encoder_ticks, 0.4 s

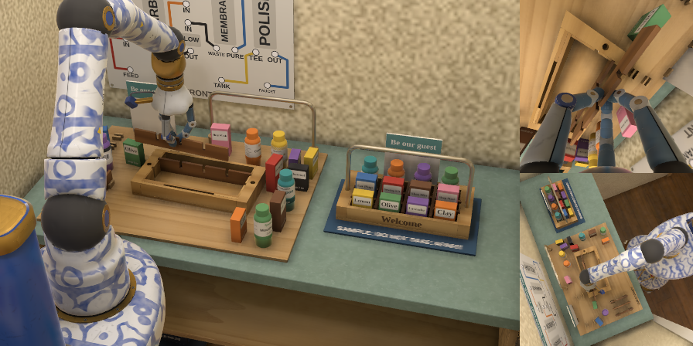R joints -12 33 -15 97 15 48 -8, 560 29 112, 7 6 -100, 100 -3 6, 1, tips 0 -12 146, 4 4 146, -6 4 144. Torso joints 536. Base. Camera -830 -599 1091, 78 24 -58, 27 -96 -3
1906,2426,1883,3152,2222,2591,1959,1,0,-12,146,4,4,146,-6,4,144,536,0,0,2048

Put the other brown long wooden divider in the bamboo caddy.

1974,2399,1881,3228,2229,2588,1885,20,0,10,132,-20,-12,124,18,-10,125,536,0,0,2048
